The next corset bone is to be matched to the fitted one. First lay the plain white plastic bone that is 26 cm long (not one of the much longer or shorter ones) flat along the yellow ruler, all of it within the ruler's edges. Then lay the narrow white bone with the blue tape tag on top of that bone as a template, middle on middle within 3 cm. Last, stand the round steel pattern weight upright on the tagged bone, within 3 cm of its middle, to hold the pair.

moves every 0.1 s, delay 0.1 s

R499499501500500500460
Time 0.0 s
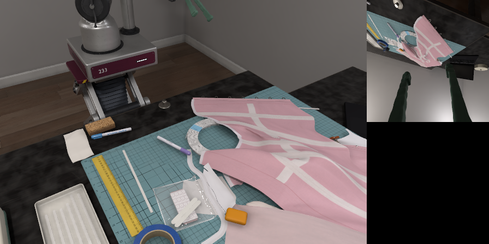C538 R517587521549554432556540572096e450478539

R500501499501501499460
R501503494503503497460
R504506485508507493460
R506509475513512488470
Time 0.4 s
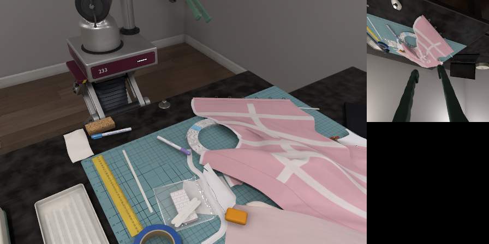C538 R518588519549555432560536572046e450478538

R507512467516515485500
R508514461518518483500
R507515458520520482500
R505515457520521482500
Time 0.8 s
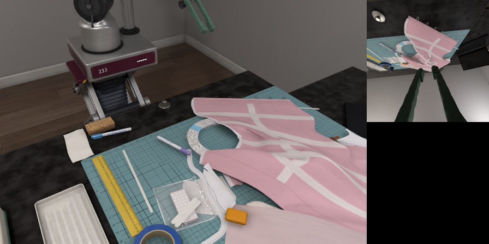C538 R521594503545562435581502559021e450478532

R501515457519522482500
R499516457519522483500
R495515458518522484500
R491515457518523484500
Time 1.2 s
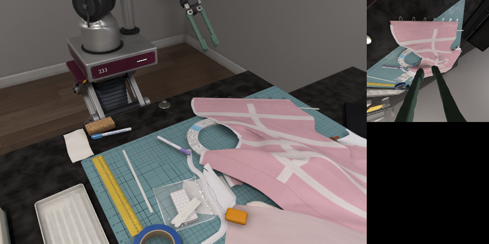C538 R522602484541569441591467524021e452479523

R488515457518524484500
R485515458517525484500
R481514460517525485500
R477513462517525486500
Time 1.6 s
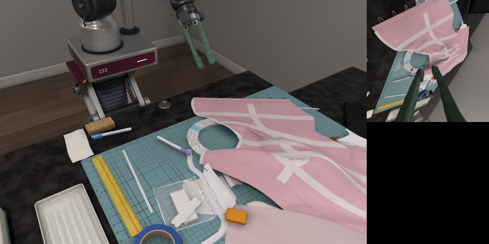C538 R518608467537575445584448484021e451480512

R474512463516527486500
R472512465515527487500
R469512468515527488500
R465511469515528488500
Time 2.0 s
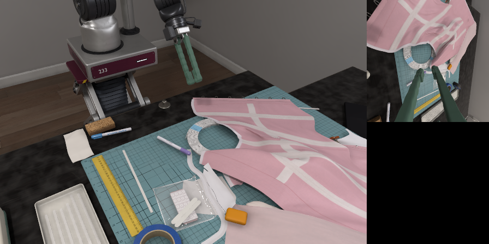C538 R506615448531582452552443437021e447482500

R463511470514528488500
R462511471514529489500
R461511472514529490500
R461512473514530490500
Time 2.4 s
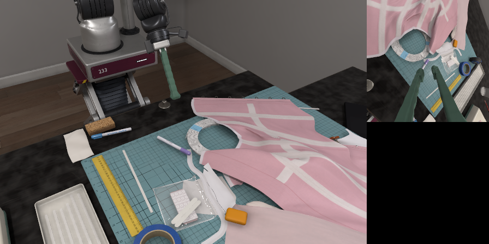C538 R491619435526588459510455411021e438483489

R460514474513530491500e503514475
R460516474512530492500e514516478
R462519475512531492500
R464522476511531493500
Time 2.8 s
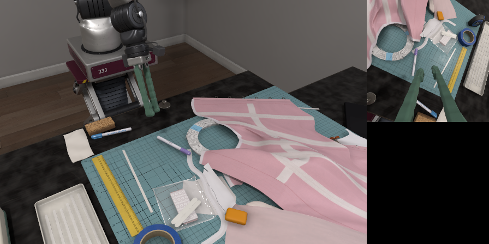C538 R475625422520592467462476411021e433486482

R466525478510531494500
R468529480509531494500
R472532485508529495500
R478533490507526496500
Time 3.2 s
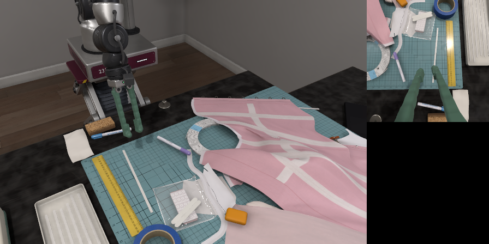C538 R463634412515595473427492432021e445494475

R486528495505519498500
R492519499502510499500
R495510501
hold
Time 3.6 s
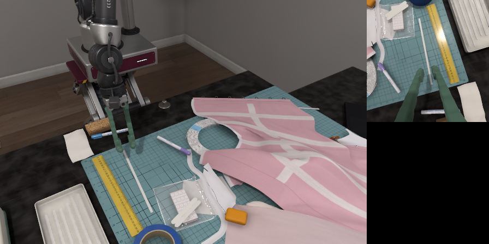C538 R456646408511597477411500455021e450503466

hold
R498501503500500500500
hold
hold
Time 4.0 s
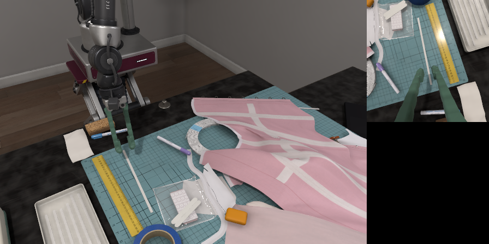C538 R456647408511597478411500455021e449503465

hold
hold
hold
R499500503
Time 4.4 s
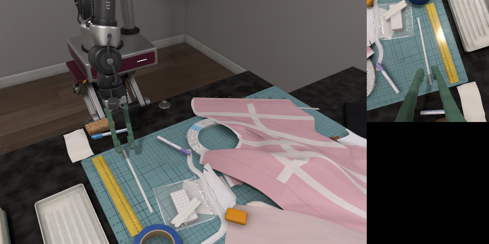C538 R456647408511597478411500455021e449503465

hold
hold
R498503503500500499478
R497510507
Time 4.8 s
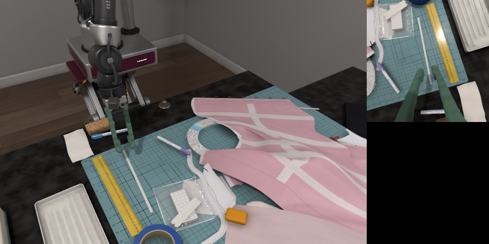C538 R456646408511597478411500455021e449503466

R495518511
R494524513
R495525512
R497520509
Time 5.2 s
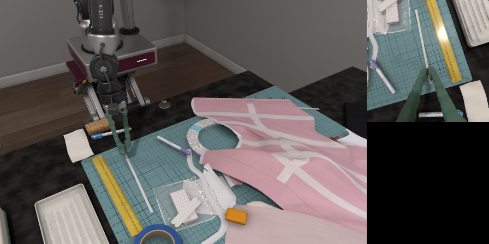C538 R454654411512597478410501456000e445506461

R499513507
R498509505
R498508504
R499507505
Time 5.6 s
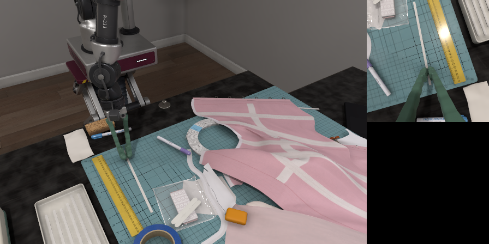C538 R454658412512597478411501455000e452511459

R499505505
hold
hold
R498504504
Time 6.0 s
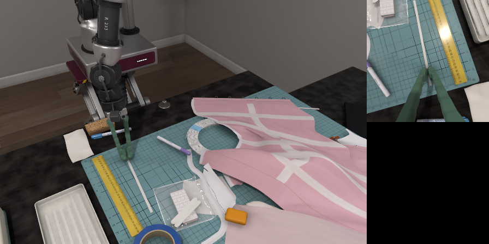C538 R454659412512597477411501455000e454513459

hold
hold
hold
hold
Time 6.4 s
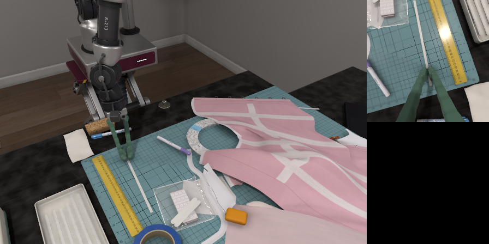C538 R455659412512597477411501455000e454513459

hold
R496503508
R494503512
R492502517
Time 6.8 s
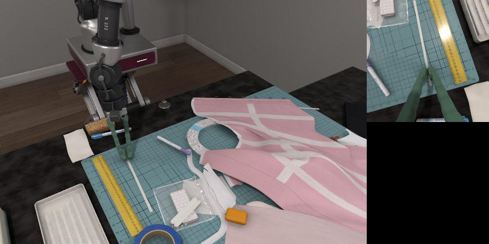C538 R454659412512597477411501455000e454513459

R491502520499500500500
R490502521
R490502522
R490502522
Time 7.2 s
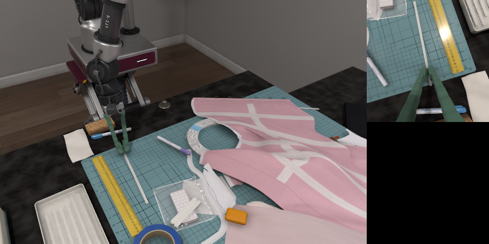C538 R450659420512596476410500456000e460513462

R490502521
R493502517
R494501513
R497499508
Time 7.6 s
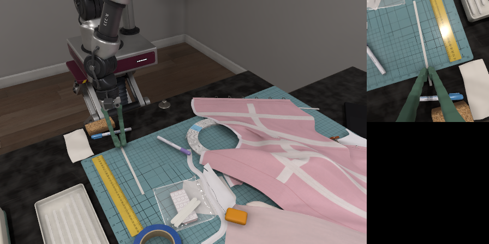C538 R447659427512596476410500456000e462513464

R498497505500500501514
R496497507
R495498512
R495500511
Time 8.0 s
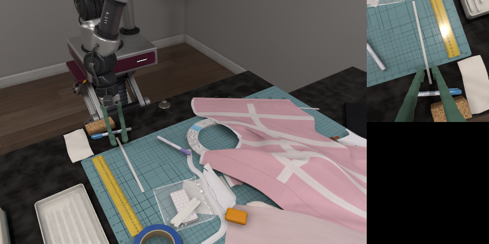C538 R446658430511597476410499456020e463513465

R496502508
R498504505e503509494
R499505503e503511493
R499504502e501509493
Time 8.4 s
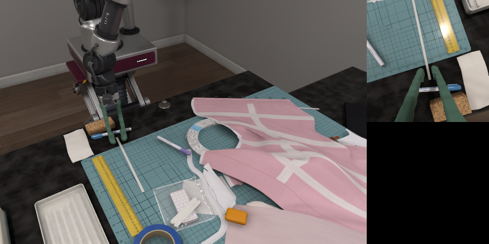C538 R444659432511597476410499456020e464514465

Re499506495
hold
hold
R499501502500500500480
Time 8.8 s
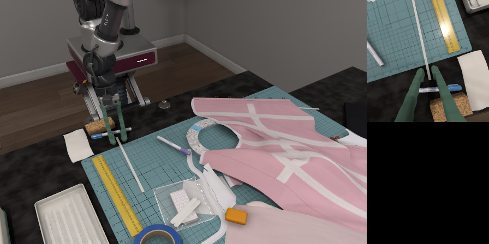C538 R444660432511597476410500456020e465515464

hold
hold
hold
hold
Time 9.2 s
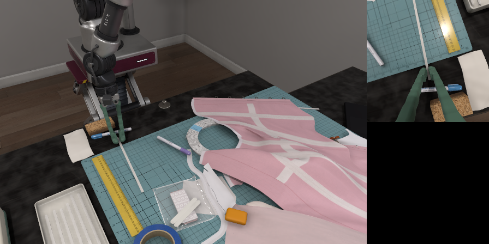C538 R445660432511597477410500456004e465515464

R499499501
R498494500
R497482495501499500500
R494472487501498500500e465474501
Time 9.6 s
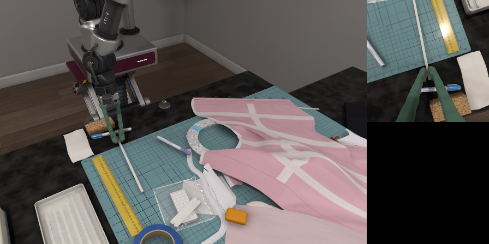C538 R444658432511597477410500456004e464514465

R488479472501496500500e458483490
R483492460501496500500e456500476
R481502456501496500500e465513471
R482505459500496500500e481521473
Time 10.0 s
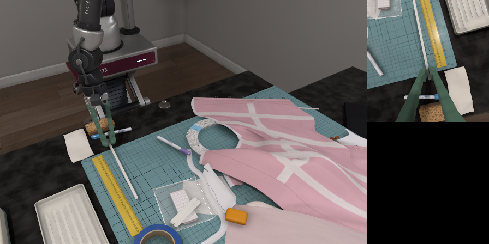C538 R441651420512597479413500451004e448505463

R488508471500497500500e495524477
R494510485e504523483
R497507495
hold
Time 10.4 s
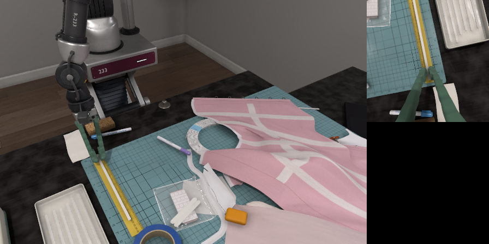C538 R435655405512597481415500448004e440510455

hold
hold
R500505503
R500508503500501500500
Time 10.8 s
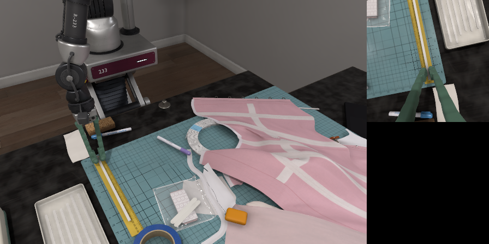C538 R436655405512597480415500448004e440510455

R500508503
R499507503
R499504503
hold
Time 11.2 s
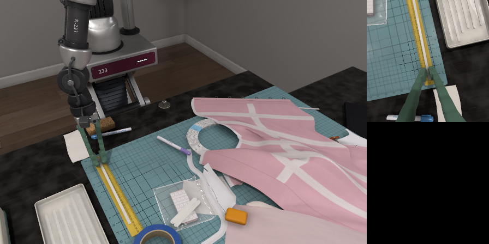C538 R436658405512597480414500449004e440513453

hold
R499500503499500500512
hold
hold
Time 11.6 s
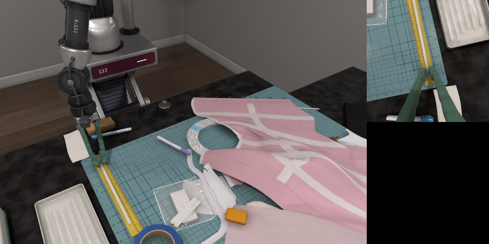C538 R436658405512597480414500449005e440513453

hold
R499499503
R499496503
R502485504500499499500
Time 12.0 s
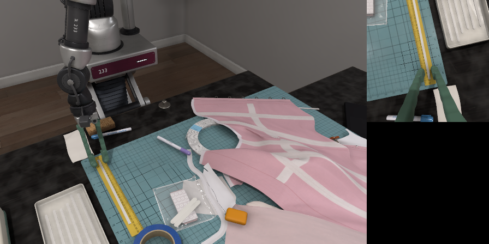C538 R436657405512597480414500449018e440512453

R507469505499497498500
R516462508498496498504
R529466513498495498500
R540475516499493497500
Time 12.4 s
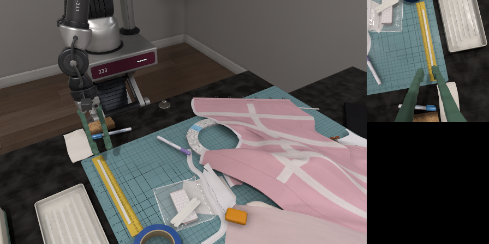C538 R439646406515597479416501446022e441504461

R546483519499493497500
R548488520498493497500
R549492521498493497500
R548495520499494497500
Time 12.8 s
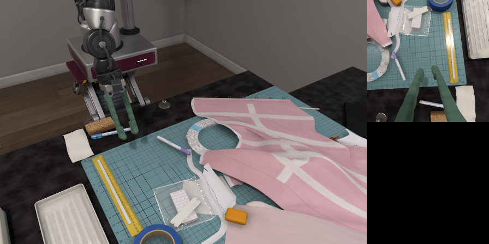C538 R461637415521595478423502436022e446496473

R548497520499494497500
R548498521498493496500
R548499521498493496500
R549501521498493496500
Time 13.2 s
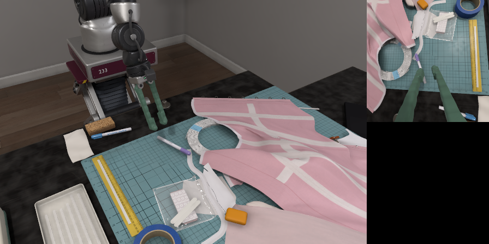C538 R483635423527594479430504429022e452494479

R549502522498493497500
R548501522498493497500
R548500521498493496500
R547502521498494496500
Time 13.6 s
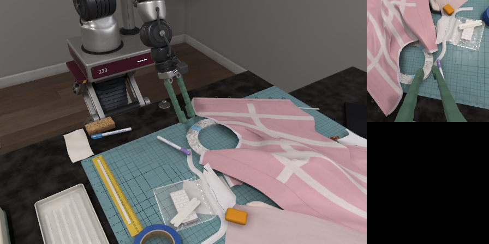C538 R505635432533592480438505422022e459495483

R548502522498493497500e527517499
R548501523498493497500
R548501522498493496500
R546502522498494496500
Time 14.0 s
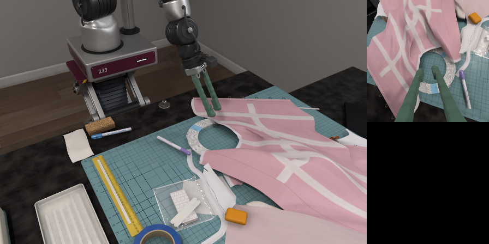C538 R526635440539590481446506416022e469498488

R546501522498493497500e519521494
R547501523498493497500e518522491
R545501521498494496500e519523490
R546501520498494496500e526524500
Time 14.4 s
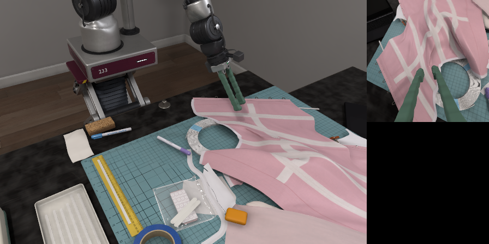C538 R548635449545588483455506411022e476503491

R547500520497493496500
R548500522497493496500
R547499521498494496500
R548499521498493496500
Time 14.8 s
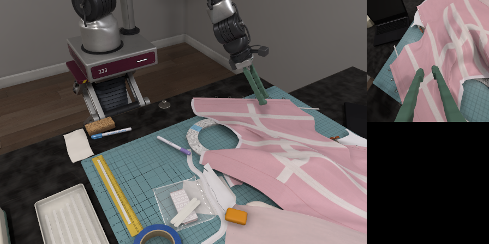C538 R570635457550585485465505406022e485509496

R548499521498493496500
R548499520498494496500
R548500520497493496500
R548503520497493496500
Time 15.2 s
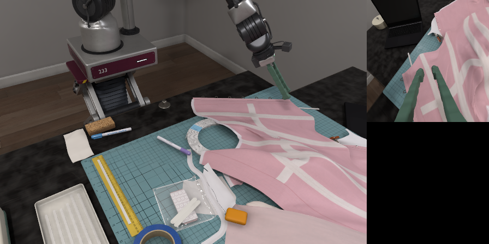C538 R592635465555583489475504403022e496518507

R546508519498494496500
R545514519498493496500
R543520518498493496500e522560495
R539524517498494496500
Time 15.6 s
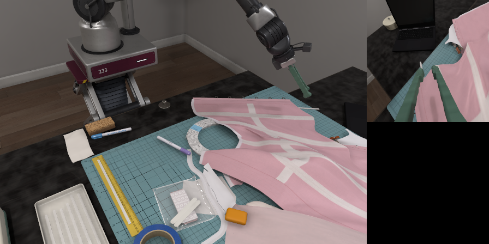C538 R612640474560580493485502401022e507534515

R535526515498494496500
R527523513498495496500
R517516508499497497500
R508508504
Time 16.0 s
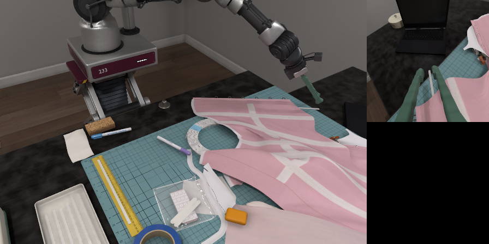C538 R627651480563578496493500400022e513555516

hold
R498499501
R497498500
hold
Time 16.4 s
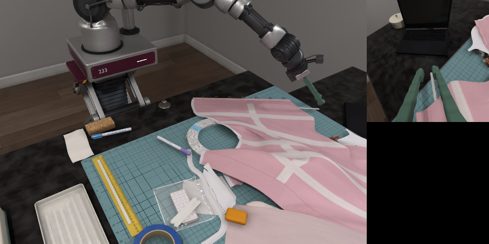C538 R629652480564577496494500400022e514560516

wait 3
R497498500
hold
R496498500
hold
R497499500
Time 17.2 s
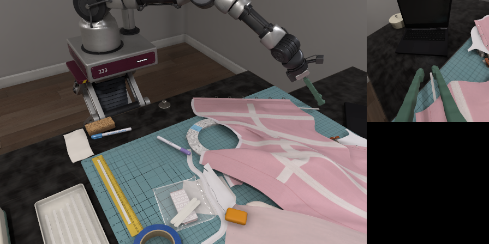C538 R629653480564577496494500400022e514560516

R498503500
R499508499
R499511499
R498511500
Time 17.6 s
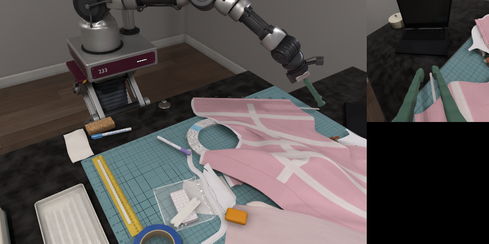C538 R630655480564577496494500400022e514563515

R496509501
R496505501
R496503501
R496501501500500500500
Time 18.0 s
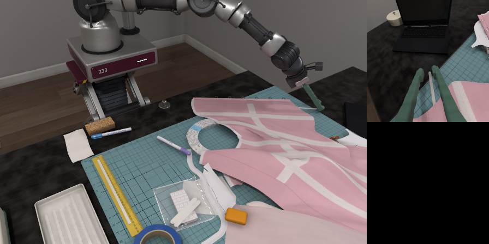C538 R630659480564577496494500400022e514568515

R496500503500499500500
R496500506500498500500
R497500509500496500500
R497499511500495499500
